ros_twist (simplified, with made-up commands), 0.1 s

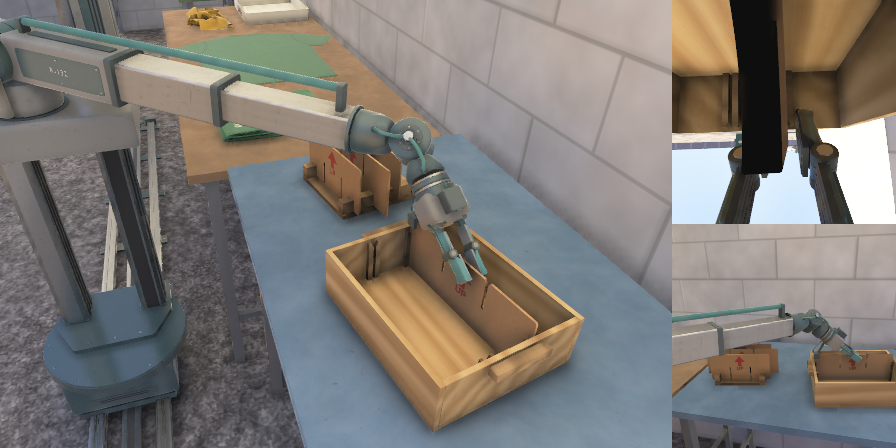R 798 716 957, 76 15 -63, -19 98 0, 18. Camera 1331 333 1484, -78 24 -57, 30 95 0

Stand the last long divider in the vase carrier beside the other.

twist: {linear: {x: 0.000, y: 0.000, z: 0.110}, angular: {x: 0.00, y: 0.00, z: 0.00}}
gripper: {position: 0.021}
